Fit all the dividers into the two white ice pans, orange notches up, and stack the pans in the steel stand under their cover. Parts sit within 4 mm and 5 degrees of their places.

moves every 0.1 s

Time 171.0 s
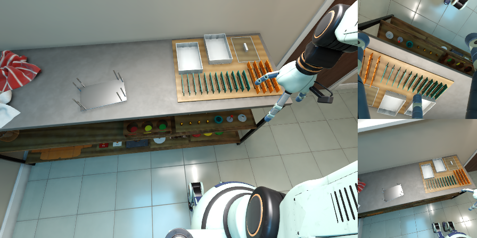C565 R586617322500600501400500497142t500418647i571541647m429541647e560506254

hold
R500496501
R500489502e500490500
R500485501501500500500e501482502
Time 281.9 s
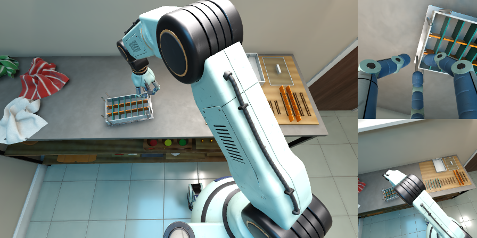C565 R468658357503600501400503508025t500479646i518510646m483511646e512546301

R525500512501518498500
R525501511501518498500
R525500511502519497500
R525500512502519497500
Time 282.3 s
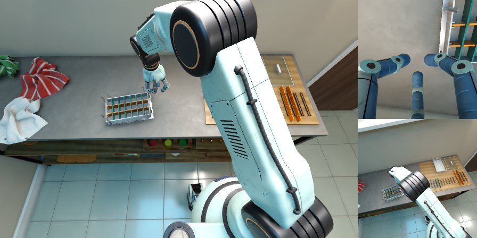C565 R480658362506600502407505536026t500479646i518510646m482511646e517545303

R524500512502519498500
R525500512502519498500
R526500512503518498500
R526500512503518498500
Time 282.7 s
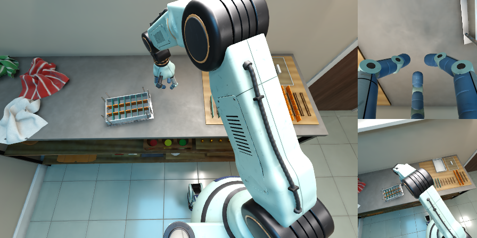C565 R493658368510599503424506564026t500479646i518510646m482511646e521545306

R525500511502518498500
R525500512503519498500
R525500512503519498500
R525500512503518499500
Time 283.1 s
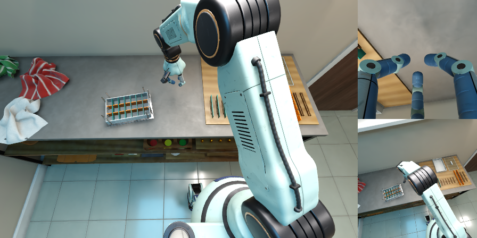C565 R504658373513599503445505584026t500479646i518510646m482511646e526545308

R525500512503518499500
R525500511504519498500
R525500511504519498500
R525500512504518498500
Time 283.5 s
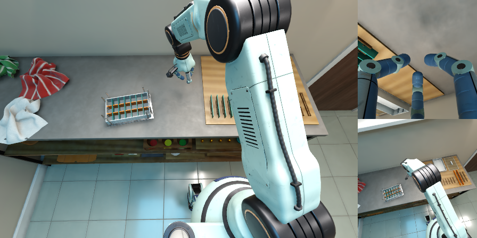C565 R515658379516599504472501596026t500479646i518510646m482511646e531546310

R525500512504518498500
R525500511504518499500
R525500512504518499500
R525500512504518498500
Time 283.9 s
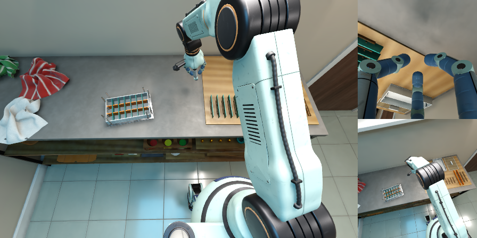C565 R526658384519598505499495600026t500479646i518510646m482511646e535547313

R525500512504518498500
R525500512505518499500
R525500512505519499500
R525500511505519499500
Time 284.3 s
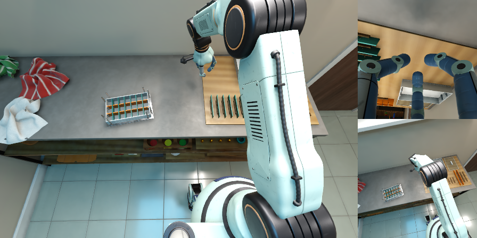C565 R538658390522597505528488595026t500479646i518510646m482511646e540549316

R525501511505518498500
R525500512505518498500
R525500512505518499500
R525500512505517499500
